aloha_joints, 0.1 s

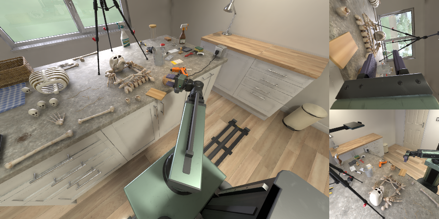R joints 55 16 16 90 -80 0, 465 -276 1075, 91 42 -1, 1 0 100, 42. Torso joints 606. Base. Camera 15 121 1483, 51 -41 -76, -63 -78 0
[0.957, 0.016, 0.016, 1.565, -1.390, 0.001, 0.45, 0.606, 0.000, 0.000, 0.000]

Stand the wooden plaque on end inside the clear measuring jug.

[0.957, 0.016, 0.016, 1.571, -1.390, 0.000, 0.45, 0.577, 0.000, 0.000, 0.000]
